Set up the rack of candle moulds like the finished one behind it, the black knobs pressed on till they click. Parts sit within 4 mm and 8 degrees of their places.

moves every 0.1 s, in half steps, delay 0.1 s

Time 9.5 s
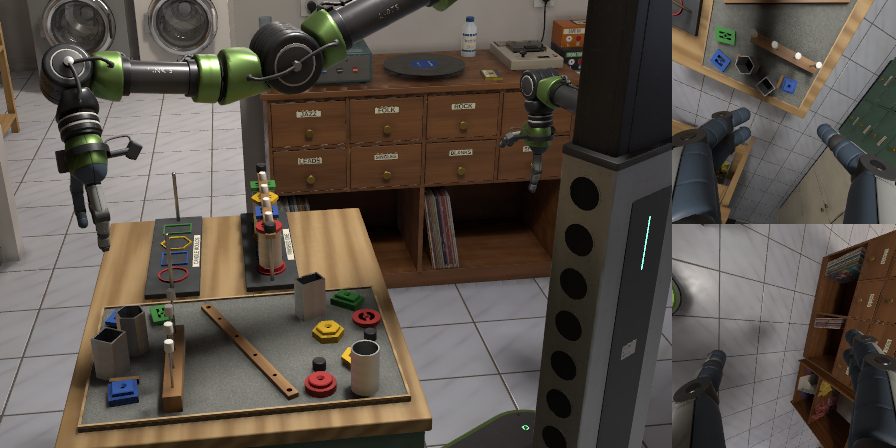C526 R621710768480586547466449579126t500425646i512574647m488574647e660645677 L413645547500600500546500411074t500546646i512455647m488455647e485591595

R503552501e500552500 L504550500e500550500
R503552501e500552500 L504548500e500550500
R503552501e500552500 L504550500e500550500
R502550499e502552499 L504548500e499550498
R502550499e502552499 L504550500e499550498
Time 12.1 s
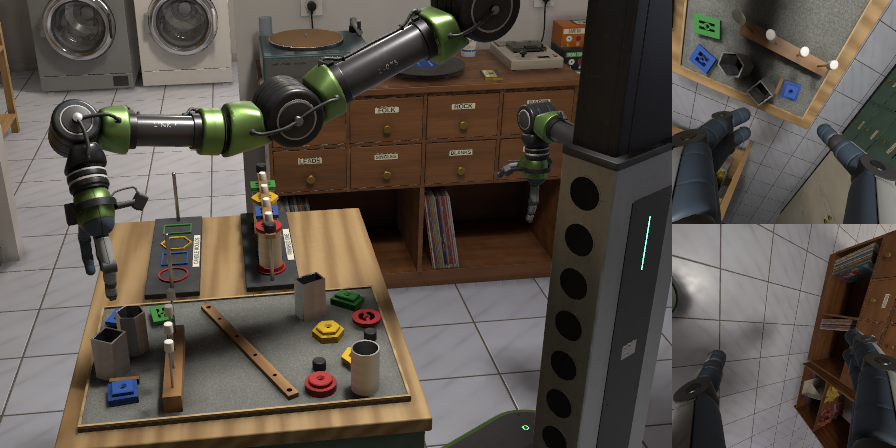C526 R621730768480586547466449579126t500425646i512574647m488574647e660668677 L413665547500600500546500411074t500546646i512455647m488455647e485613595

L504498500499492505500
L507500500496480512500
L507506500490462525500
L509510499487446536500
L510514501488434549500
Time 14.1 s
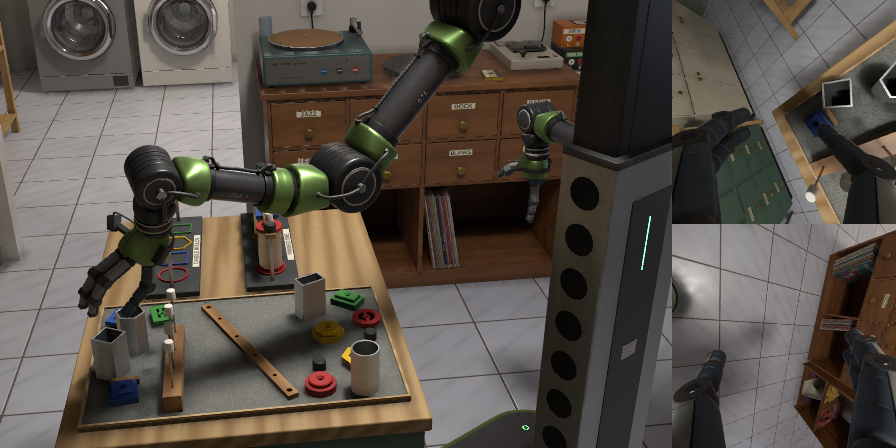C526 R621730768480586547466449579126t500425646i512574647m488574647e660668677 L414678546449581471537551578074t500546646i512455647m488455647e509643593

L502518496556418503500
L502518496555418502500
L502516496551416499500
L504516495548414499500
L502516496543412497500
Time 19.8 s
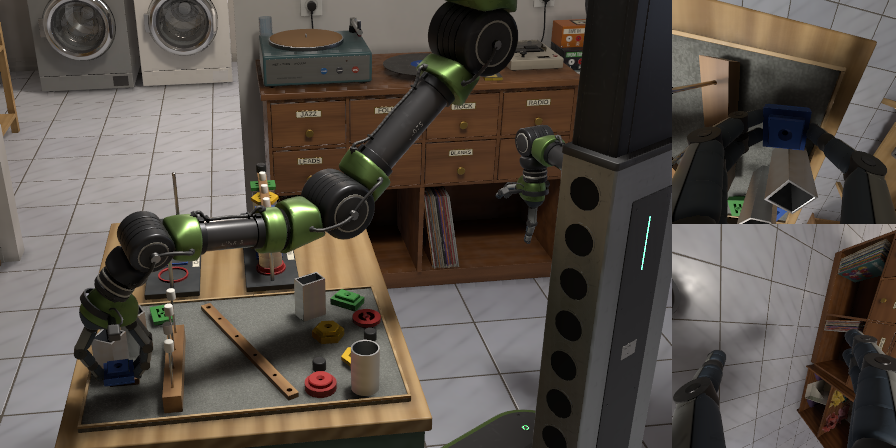C526 R621745768480586547466449579126t500425646i512574647m488574647e660683677 L415706544502600500403502476043t500532645i512472647m488472647e506654592

L504384545500522500500
L503402573500532500500
L502424611502546499500
L501442640502556499500
L502464658502562499500
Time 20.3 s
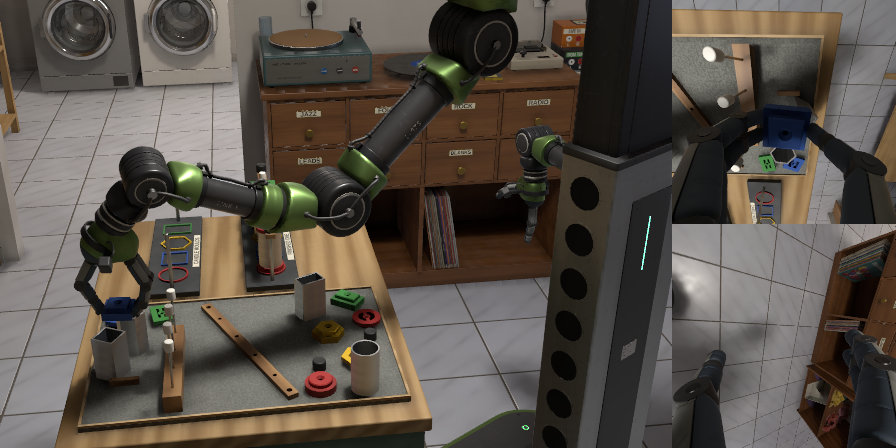C526 R621745768480586547466449579126t500425646i512574647m488574647e660683677 L415682555501600500400501494043t500532645i512472647m488472647e504654595

L503480667500566500500
L502492669500568500500
L502500669502568499500
L502502669502568499500
L502504669503568501500
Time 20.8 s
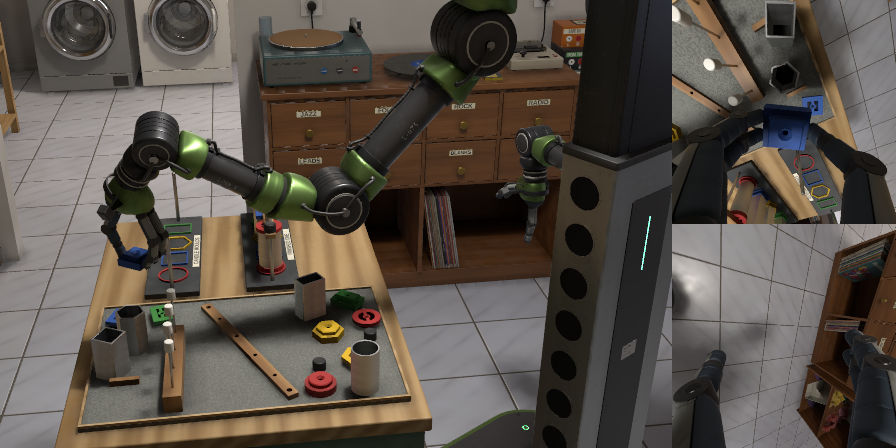C526 R621745768480586547466449579126t500425646i512574647m488574647e660683677 L416678593501600498411502546043t500532645i512472647m488472647e505660607

L502502669503568501500
L502504669502568499500
L504508668502566499500
L503518667500566500500
L503530659500564500500
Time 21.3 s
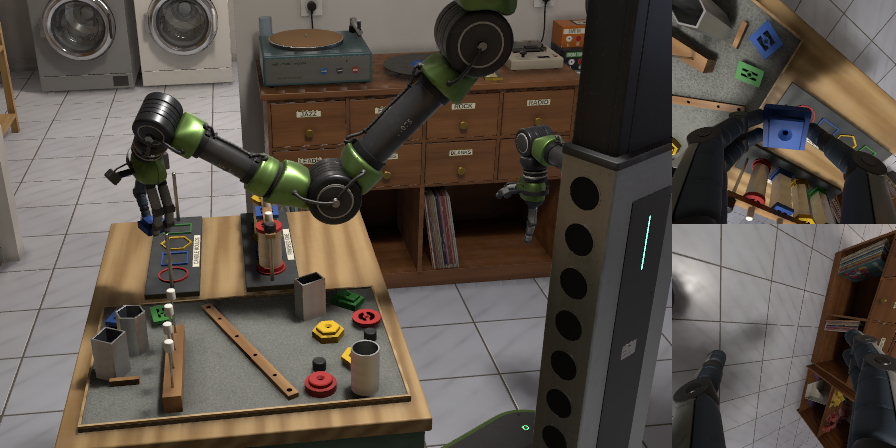C526 R621745768480586547466449579126t500425646i512574647m488574647e660683677 L416679630501600498444502583043t500532645i512472647m488472647e503661621

L502544649500560500500
L503562624502550499500
L504578598502540499500
L505588562502528499500
R502498499 L503592536501518502500
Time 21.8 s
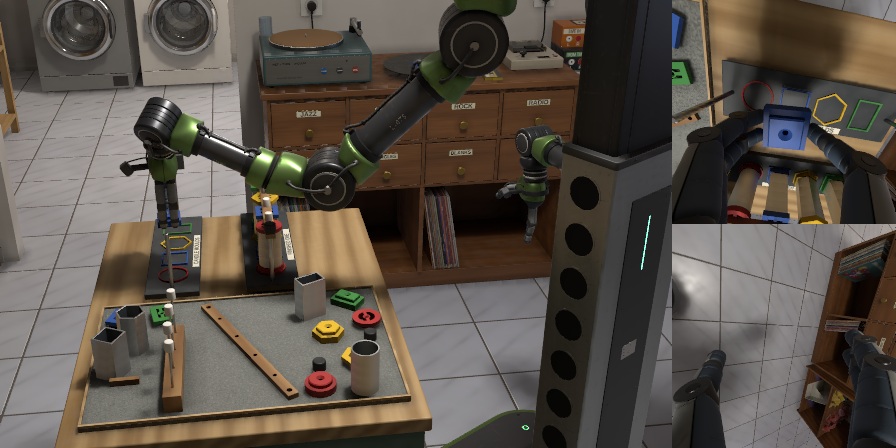C526 R621745768480586547466449579126t500425646i512574647m488574647e660683677 L417692658501600498481503598043t500532645i512472647m488472647e502660633

L503584512501510502500
L502570503501506502500
L503550501
L502532499
hold
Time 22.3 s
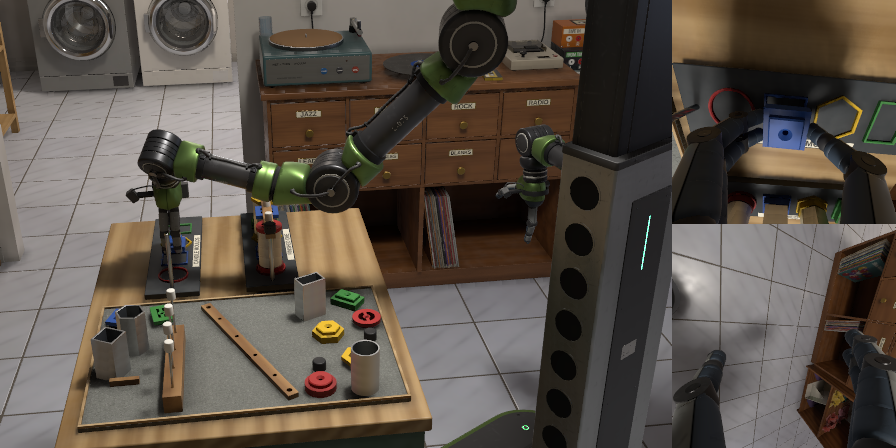C526 R621745768480586547466449579126t500425646i512574647m488574647e660683677 L417708661501600498488502599043t500532645i512472647m488472647e504662635

hold
hold
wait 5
L502502499
L501508497
L501512497
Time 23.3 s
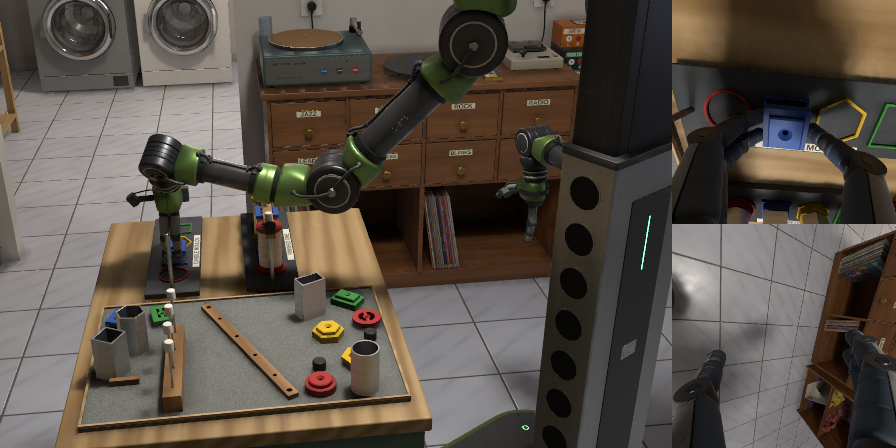C526 R621745768480586547466449579126t500425646i512574647m488574647e660683677 L417710661500600498488502599043t500532645i512472647m488472647e504662634

L501512497
L502512499
L503510501
L503506501
L503504501
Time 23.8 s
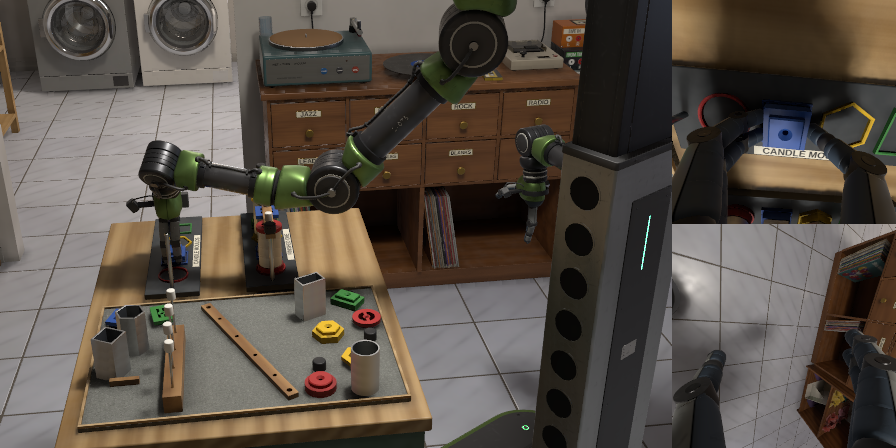C526 R621745768480586547466449579126t500425646i512574647m488574647e660683677 L416713660500600498487502599043t500532645i512472647m488472647e504662634

L502500499498500501500
hold
hold
hold
L503500501t500492499i500507498m500507498
Lt500501500i500501500m500501500
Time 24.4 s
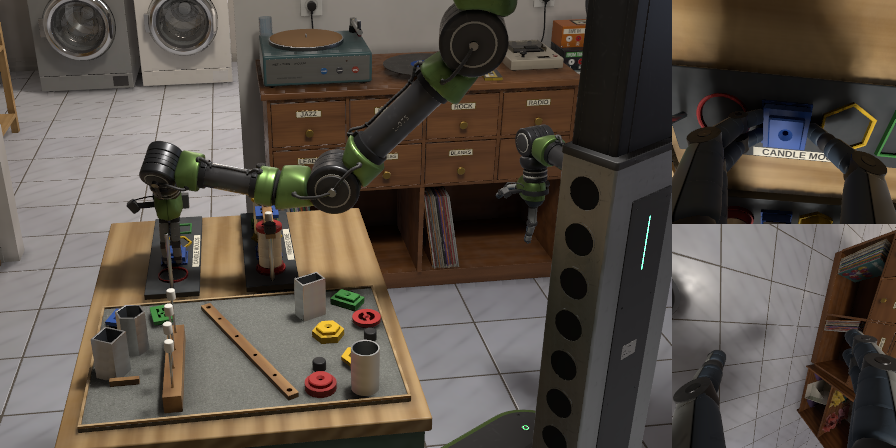C526 R621745768480586547466449579126t500425646i512574647m488574647e660683677 L416713660500600497487503599042t500532645i512472647m488472647e504662634

Lt500501500i500499500m500499500
L502496499t500503500i500497500m500497500
L502482499t500503500i500496500m500496500
L502460499t500508500i500490500m500490500
L502422499500498500500t500509500i500488500m500488500
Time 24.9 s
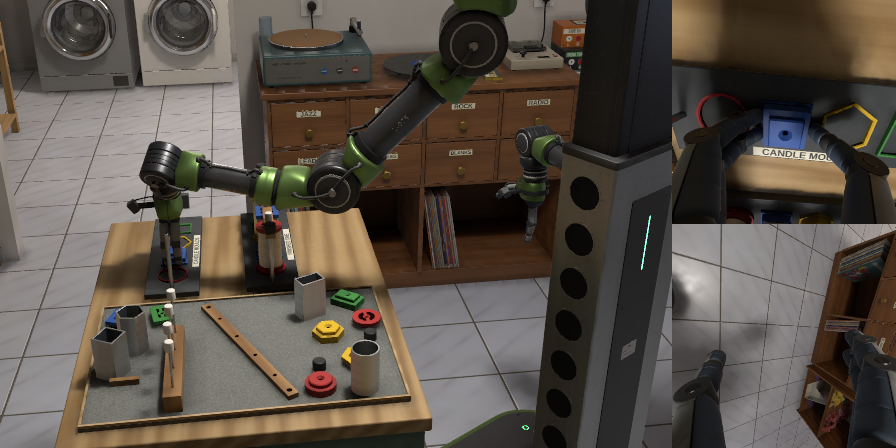C526 R621745768480586547466449579126t500425646i512574647m488574647e660683677 L416714660500600497487503599048t500535645i512470647m488470647e504662634

L503392498500496500500t500506501i500491500
L503370489500492500500t500503500m500495499
L501368474500488500500
L498384438502478499500
L494404401503470501500
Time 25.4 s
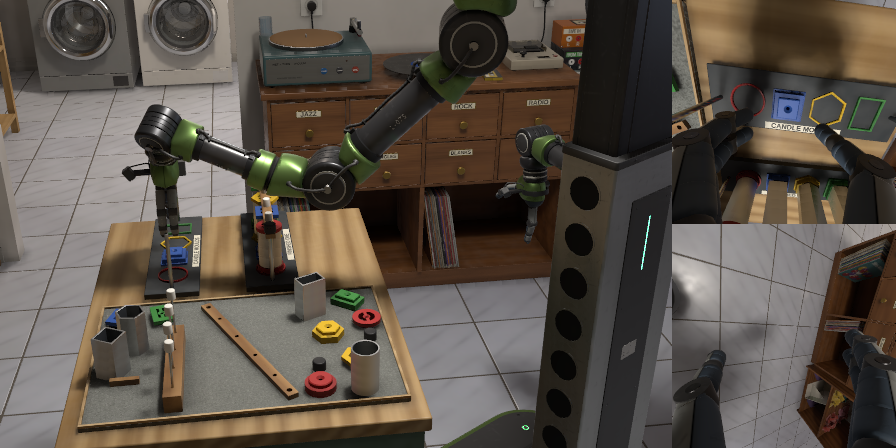C526 R621745768480586547466449579126t500425646i512574647m488574647e660683677 L416692659500600497484503599068t500543645i512459647m488458647e502660634

L493434361503460501500
L491458339501454502500
L491482328500448500500
L489496324500448500500
L489506324500448500500
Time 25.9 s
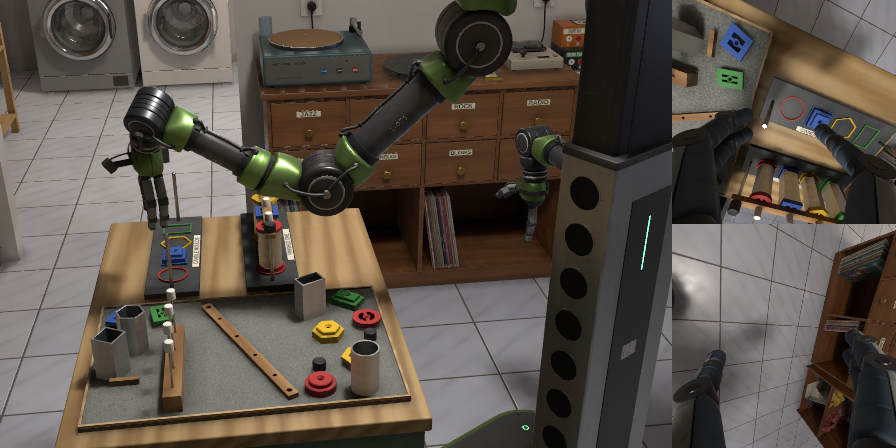C526 R621745768480586547466449579126t500425646i512574647m488574647e660683677 L414678631500600499456501590068t500543645i512459647m488458646e500658622

L489510324500448500500
L491512323500448500500
L491512323498448501500
L490514330499450503500
L491520339499452503500
